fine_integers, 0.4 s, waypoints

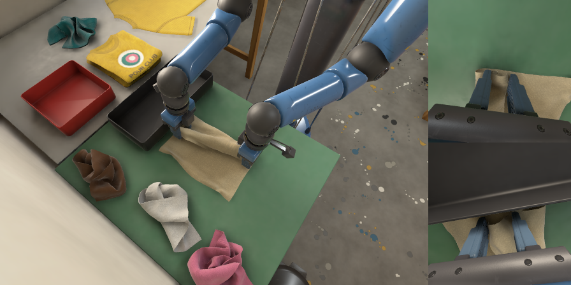R 495 -166 820, 0 0 -100, -100 0 0, 40. L 450 67 819, 0 1 -100, 100 0 0, 29. Base. Camera 763 158 1503, -38 -28 -88, -60 80 1
49451,-16638,81963,22241,-22148,-4,4014,45019,6651,81931,-22136,-22224,-35,2900,0,0,0

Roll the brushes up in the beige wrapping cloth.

49457,-16636,81971,22253,-22160,21,3414,45036,6650,81938,-22142,-22229,-42,2301,-14,0,0
